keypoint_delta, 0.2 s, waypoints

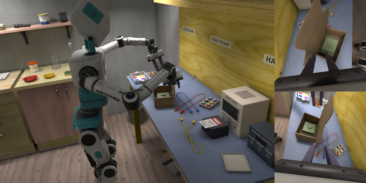R 193 659 1412, 21 76 62, 97 -26 0, 40. L 137 657 1701, 33 90 -28, -86 16 -49, 40. Base. Camera 859, -4 43 90, 100 9 0

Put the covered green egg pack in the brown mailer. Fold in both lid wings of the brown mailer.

R500500500 L508481523491504512498499496 B500500500
